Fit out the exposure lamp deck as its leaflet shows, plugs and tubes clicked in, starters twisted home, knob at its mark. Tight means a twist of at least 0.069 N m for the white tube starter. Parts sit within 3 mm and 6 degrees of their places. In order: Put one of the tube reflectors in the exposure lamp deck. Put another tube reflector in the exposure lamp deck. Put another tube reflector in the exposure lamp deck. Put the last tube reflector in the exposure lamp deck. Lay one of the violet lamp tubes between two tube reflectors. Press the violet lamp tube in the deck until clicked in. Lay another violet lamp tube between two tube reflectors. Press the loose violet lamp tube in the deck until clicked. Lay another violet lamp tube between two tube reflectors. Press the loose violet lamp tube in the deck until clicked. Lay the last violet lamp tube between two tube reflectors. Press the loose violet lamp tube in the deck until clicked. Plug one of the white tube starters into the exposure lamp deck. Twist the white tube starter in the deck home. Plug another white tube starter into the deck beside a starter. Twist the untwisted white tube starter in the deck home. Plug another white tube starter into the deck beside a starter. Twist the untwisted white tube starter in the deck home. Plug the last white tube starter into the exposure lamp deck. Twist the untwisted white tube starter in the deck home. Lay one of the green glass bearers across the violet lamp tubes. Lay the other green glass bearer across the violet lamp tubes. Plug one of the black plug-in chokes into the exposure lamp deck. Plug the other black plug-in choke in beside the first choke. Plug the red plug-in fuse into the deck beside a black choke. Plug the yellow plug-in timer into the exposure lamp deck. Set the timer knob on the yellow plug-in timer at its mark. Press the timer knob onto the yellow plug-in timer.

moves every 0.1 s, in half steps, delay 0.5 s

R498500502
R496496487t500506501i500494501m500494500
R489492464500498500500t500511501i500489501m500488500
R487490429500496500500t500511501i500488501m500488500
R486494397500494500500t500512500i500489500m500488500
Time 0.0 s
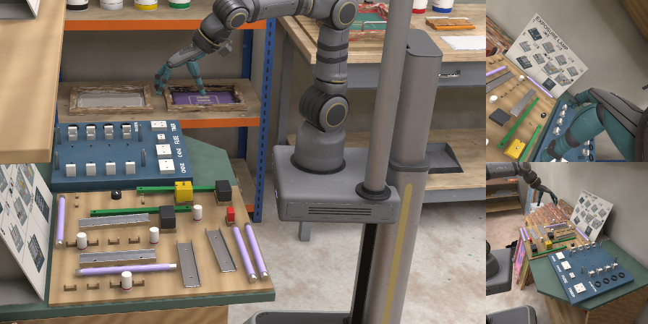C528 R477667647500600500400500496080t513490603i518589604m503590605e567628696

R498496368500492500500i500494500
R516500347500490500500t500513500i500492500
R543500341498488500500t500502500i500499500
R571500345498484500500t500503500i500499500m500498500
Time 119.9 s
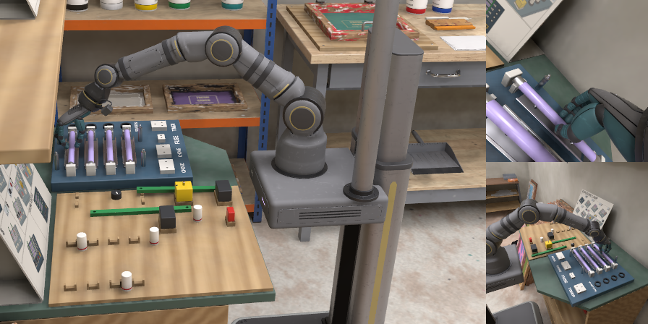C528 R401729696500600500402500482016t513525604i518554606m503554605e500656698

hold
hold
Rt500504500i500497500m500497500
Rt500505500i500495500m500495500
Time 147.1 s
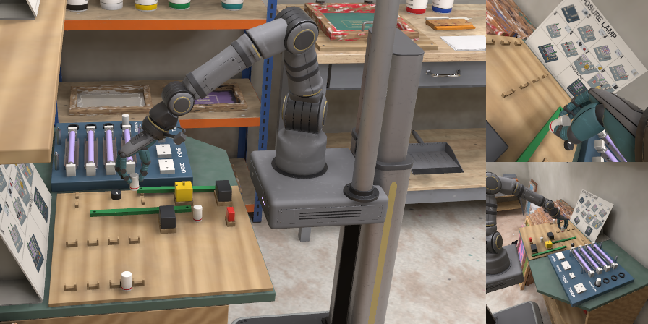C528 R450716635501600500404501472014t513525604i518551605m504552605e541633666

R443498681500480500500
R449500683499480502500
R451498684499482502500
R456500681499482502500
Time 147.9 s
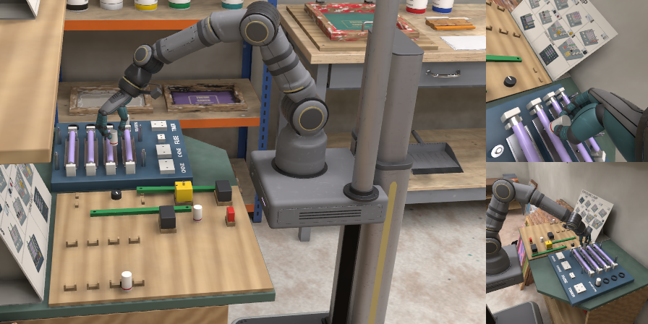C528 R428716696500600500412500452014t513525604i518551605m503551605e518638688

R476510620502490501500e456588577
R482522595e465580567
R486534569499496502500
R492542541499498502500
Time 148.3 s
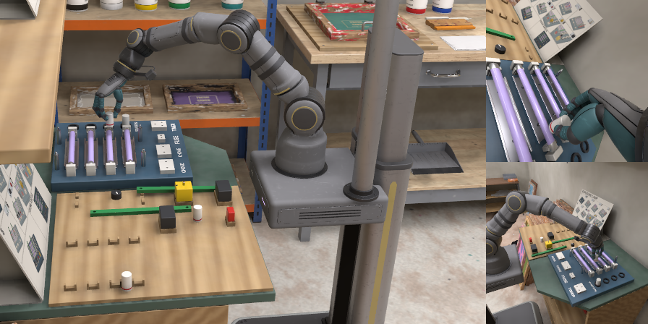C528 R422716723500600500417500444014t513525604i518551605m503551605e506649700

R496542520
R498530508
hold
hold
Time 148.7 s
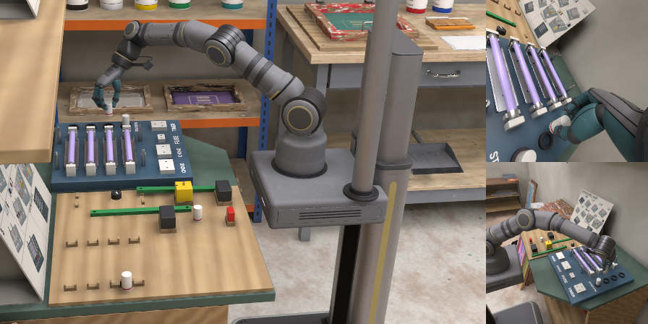C528 R419719740500600500420500440014t513524604i518551605m503551605e500662711

hold
hold
hold
hold
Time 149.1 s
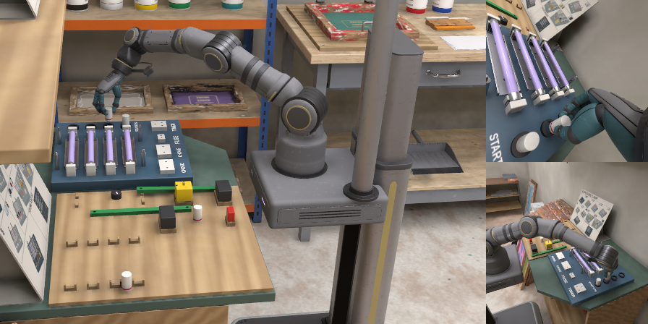C528 R418724743500600500420500440014t513524604i518551605m503551605e499666714

hold
hold
R501500498
hold
hold
R501498498
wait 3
R498508499497500497500
R496518499493500494500
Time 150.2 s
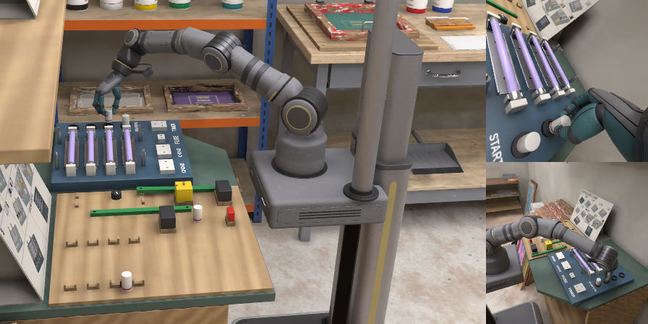C528 R418724742500600500420500440014t513524604i518551605m503551605e499666714

R498522499493500494500
R498520499
R500512500
hold
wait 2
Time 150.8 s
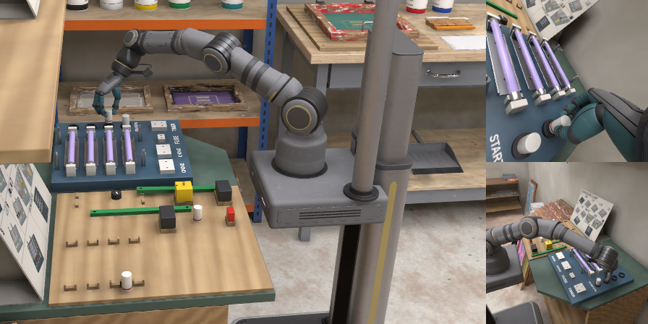C528 R418725742501600499420500440014t513524604i518551605m503551605e498667714

hold
R500502500
R500504500498504499500
R500504500498520499500
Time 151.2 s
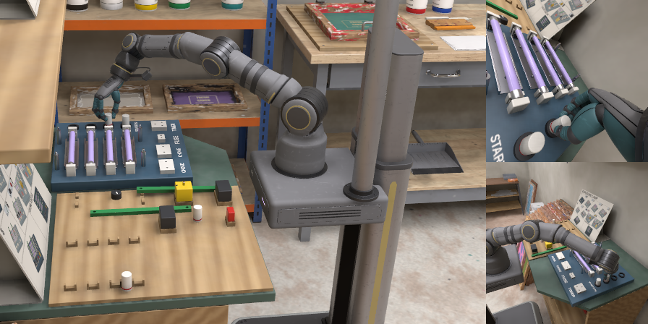C528 R418728742503600497420500440014t513524604i518551605m503551605e498670715

R500502500500544500500
R500500500500568500500
R500500500500584500500
R500500500500594500500e514438425
R499500502500598500500
R499500502501598498500
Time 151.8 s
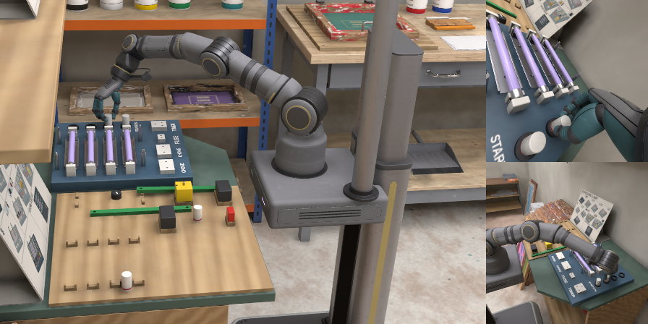C528 R418729742503600496418500442014t512524604i518551605m503551605e498669715

R499502502501598498500
R499502502502598499500
R499502502502600501500
R499502502502600501500
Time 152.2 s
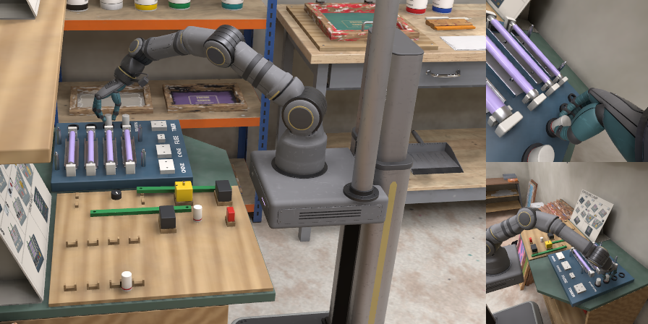C528 R417729742501600495402500480014t512524604i518550605m503551605e500658706

R499500504502600501500e466580398
R499500502502600501500t502513496m500497499
R499500502502598501500
R499500502502590501500
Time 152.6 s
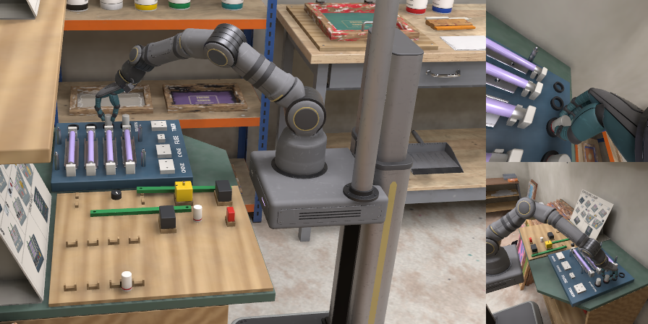C528 R417729742499600495406501534014t512525604i518551605m503552605e500654692

R501500502502578499500
R501500502502554499500
hold
hold
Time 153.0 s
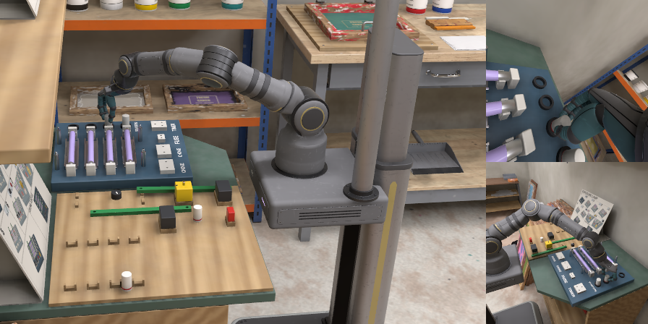C528 R417729743496600496444501583014t513524604i518551605m503552605e494668674

hold
hold
hold
R499498502t501507499i500495499m500499500
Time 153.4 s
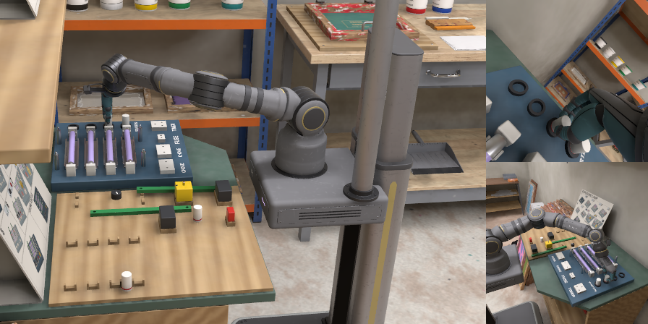C528 R417729743496600499481500598014t512524604i518551605m503552605e491678674

R499496502500494500500t499500500i500499500m500499500
R500496500501472496500t500499500i500501500m500501500
R501496498502442492500t500499500i500502500m500502500e514462489
R501496496502410492500t500499500i500503500m500503500
R503500497502388494500t500498500i500503500m500504500
R503502497501376498500t500495500i500507500m500506500
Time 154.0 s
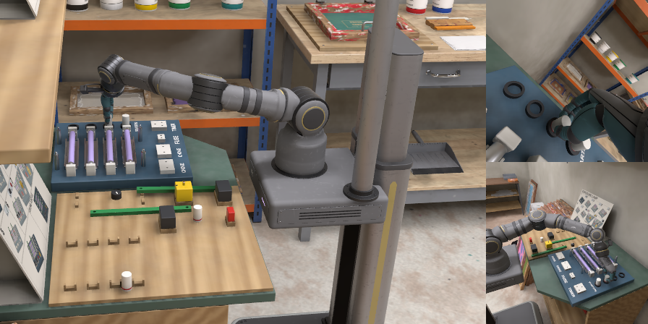C528 R417729743496600499484500599014t512524604i518551605m503552605e491678674

R503500497500370500500t500497500
R501496496501368502500e542420630
R501490498501366502500
R500490500501366504500
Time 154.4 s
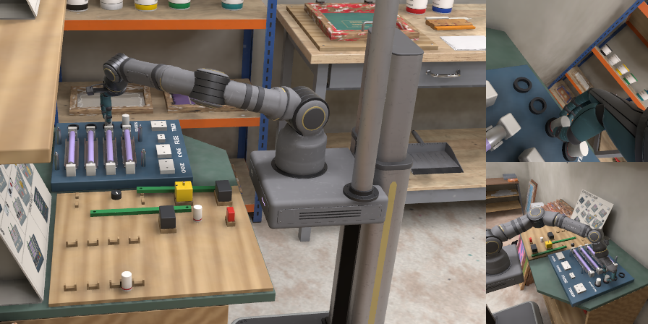C528 R417729743499600499459500591019t513522605i518553605m503554605e493673673

R499492502501368504500
R501494502499378504500
R503498503498396501500
R505500504498428499500
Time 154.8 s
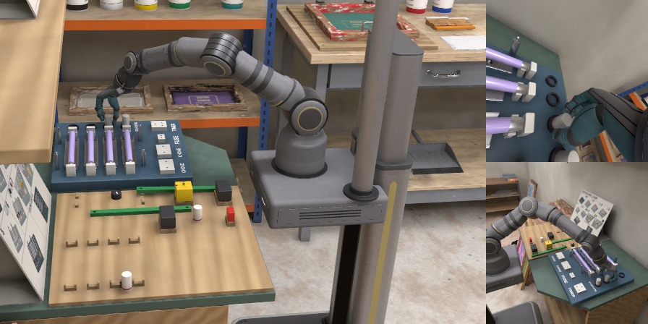C528 R418730742502600499407502536028t512519605i518560605m503559605e501654693

hold
hold
hold
hold
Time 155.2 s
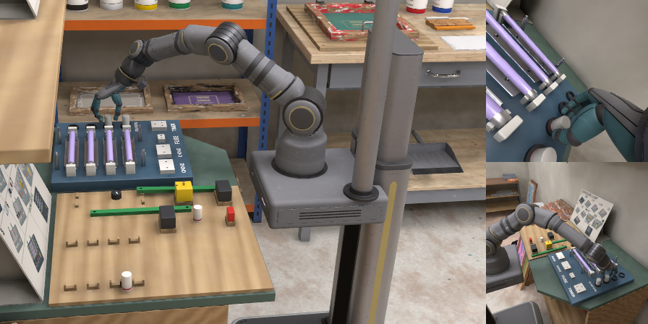C528 R418728742500600501406500466028t512518605i518560605m503559605e500660709

hold
Rt500507500i500494500m500495500
R498502499
Rt500506500i500494500m500495500
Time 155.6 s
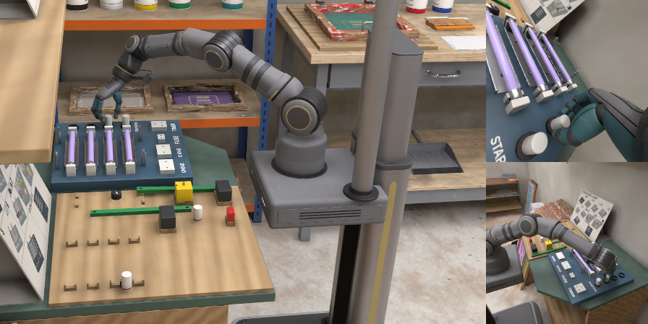C528 R418728742500600500416500445028t512518605i518560605m503559605e499664713

Rt500505500i500495500m500495500
Rt501507498i500495498m500498499
R500500500500504500500t502517494i499489496m501496498
R500500500500524500500t503524490i499485494m501494497
R498498499500548500500i499485494m501493497
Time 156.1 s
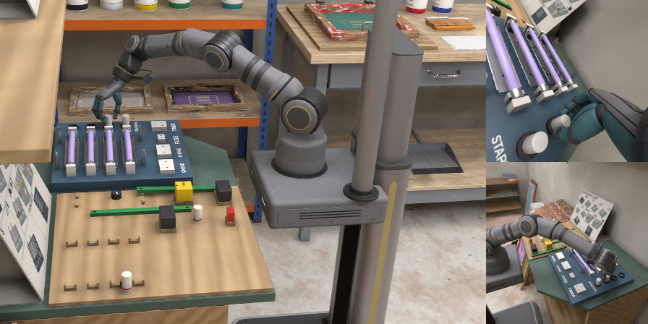C528 R418729742500600500416500445020t512523605i518556606m503556605e499665713

R498498499500574500500t502524490i499483494m500492497e512444441
R498498499500592500500t503526489i499482493m500491497
R498500499500602500500t503527488
R498500499502606501500
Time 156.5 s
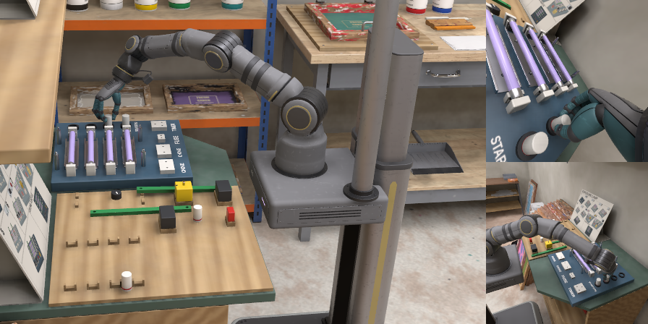C528 R418729742500600500416500446013t513527604i518553605m503553605e499665713

R498500501502608501500t503524490i496487495m500492497
R498500501502608501500t504521491i496489495m500493497
R497502503502608501500t504519493i497490496m501494497e471550383
R499500504501608502500t504517494i499490496m501494498
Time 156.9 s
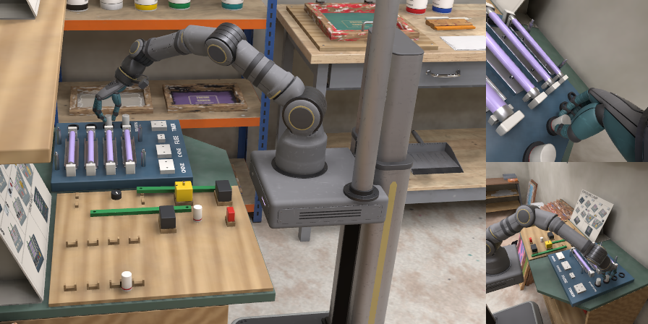C528 R418729742501600500401501483012t512527604i520551605m503553605e501657706

R499498504502608501500t505517494
R498498506502606501500t506520492i498488495m500492497
R498498506502598499500t508520492i498488496
R500500506504586499500t509521492
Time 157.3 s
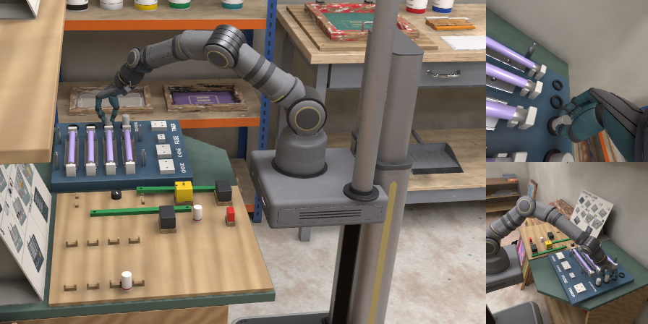C528 R418729742501600499412501548012t511527604i518551605m503553605e499656687

R505500506504560499500t511523491m501491496
Rt513522492i498492497
Rt515520492i498494497
Rt516519494i498495498
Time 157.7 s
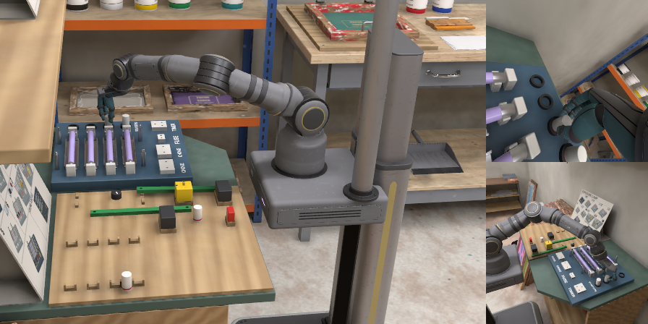C528 R417729742500600499447501585012t508527604i519550604m503554605e495667675

Rt517518494i499495498m499491497
hold
Rt506510498i499497499m500495499
R508502507499502498500t491496500i500501500m501500500
